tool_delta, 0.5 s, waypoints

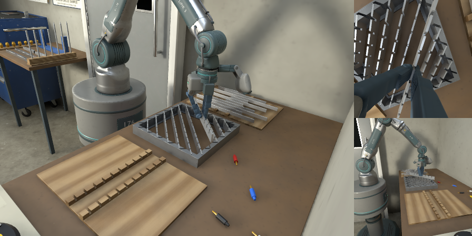R 111 383 738, 0 100 0, 99 0 13, 3. Base. Camera 1273, 3 47 88, 100 -6 0

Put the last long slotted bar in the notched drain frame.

R503505510499501503497 B500500500
